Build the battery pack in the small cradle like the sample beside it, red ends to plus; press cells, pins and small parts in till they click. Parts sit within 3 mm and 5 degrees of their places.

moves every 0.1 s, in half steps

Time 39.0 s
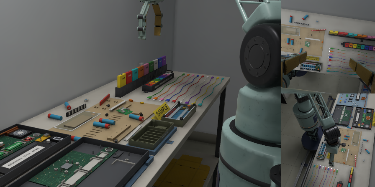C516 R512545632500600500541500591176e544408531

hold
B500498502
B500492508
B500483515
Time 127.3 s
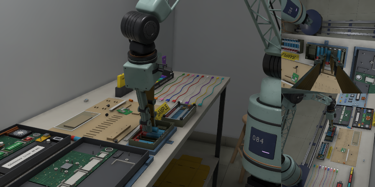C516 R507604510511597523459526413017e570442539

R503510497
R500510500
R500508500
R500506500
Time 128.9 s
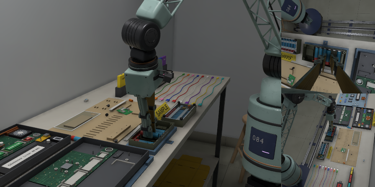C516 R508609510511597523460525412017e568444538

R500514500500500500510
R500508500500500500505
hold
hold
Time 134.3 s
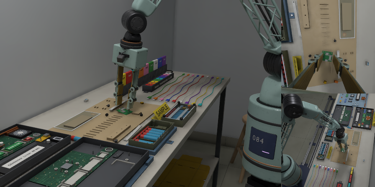C516 R484608584489599508420487558047e566431587

hold
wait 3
R499512499
R499522499500500503500
R499524499
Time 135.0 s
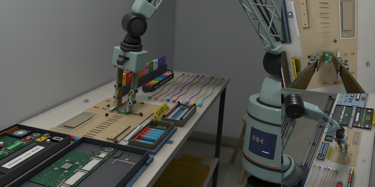C516 R484611584489599508420486558047e565433587

R503518500
R500512500
hold
R500500500500498500490
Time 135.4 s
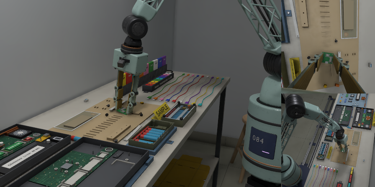C516 R484613584488599508420486558047e563434586

R500502500500498500486
hold
hold
R500502500
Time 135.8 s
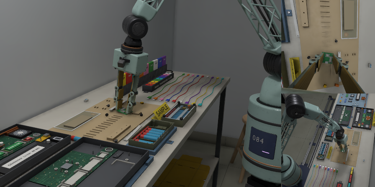C516 R484612584488599508419486557042e563433586

hold
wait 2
R504482496
R510466487499500499500
R531466458497496497500
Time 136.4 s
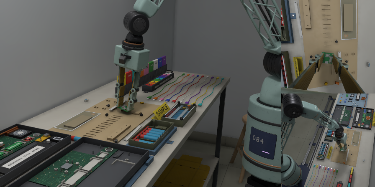C516 R486608581488599507419486557042e567431586

R548480430497492494500
R561488414499490493500
R564490411496488490500
R564490408493488490500
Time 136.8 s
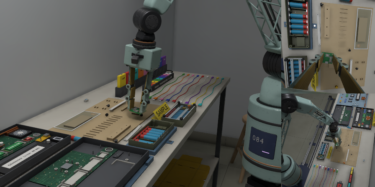C516 R499605563491599506414490550042e575427578

R566490410493490490500
R563492416493490490500
R557492421493490490500
R546494435493492490500
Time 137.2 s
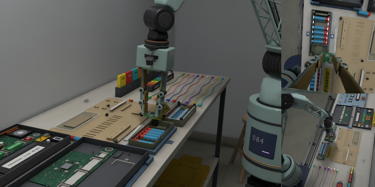C516 R512603545496600503410495544042e582425569

R536494451494494491500
R524498465
R519500473496498496500
R513506482
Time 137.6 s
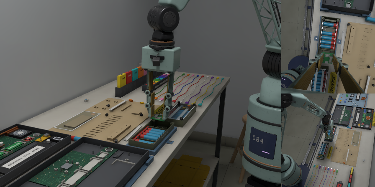C516 R518603537499600501409499542042e584424566

R509508489
R504510496499498499500
R501508499
R500508500
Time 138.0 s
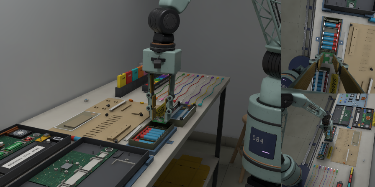C516 R519604536500600500409500541042e583425565

R500506500
R500504500
R500502500
hold
hold
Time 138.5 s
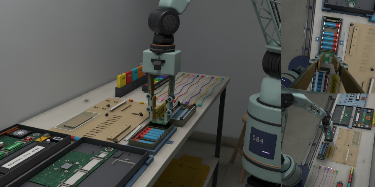C516 R519605536500600500409500541042e582425565

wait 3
R499504499
R499508499500502500500
R499516499
R500520500
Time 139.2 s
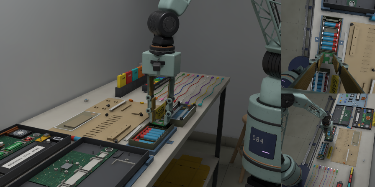C516 R518607536500600500409500542042e581427564

R501520501
R501516501500500500510
R500508500500500500505
hold
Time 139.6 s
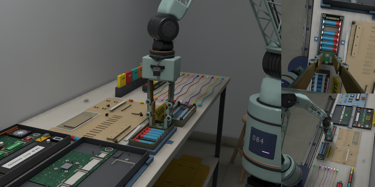C516 R519611536500600500409500542049e578428563

R500500500
hold
hold
R497480503
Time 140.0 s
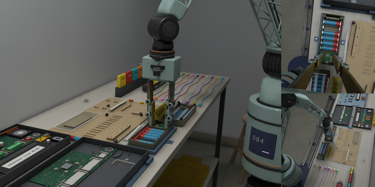C516 R519611536500600500409500542047e579428563

R491462508
R470464535
R444484563500498500471
R429498582
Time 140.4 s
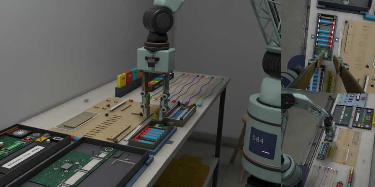C516 R512604543500600500409500541047e579426569

R426502584
R425504586
R426506584
R426506584
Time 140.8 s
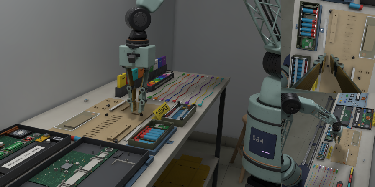C516 R496605562501600499409502541018e569430579

R425506586503498503500
R426506584
R426506584
R426506584
